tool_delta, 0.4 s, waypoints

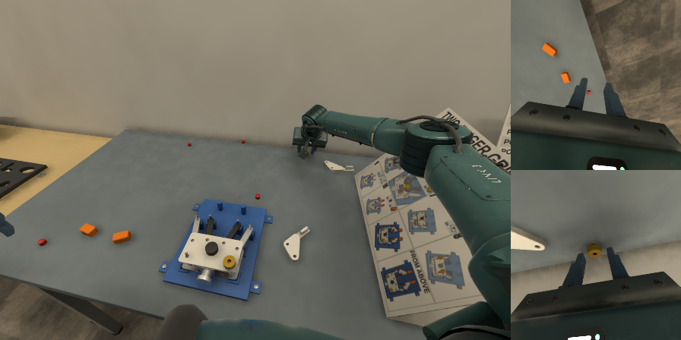R 194 456 660, 10 87 49, -98 0 19, 40. L -450 313 197, 0 100 0, -70 0 -71, 31. Base. Head -17 40. Camera 483, 0 65 76, 100 0 0

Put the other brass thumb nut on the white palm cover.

R504499507501500501474 L500500500500500500500 B500500500 E501500
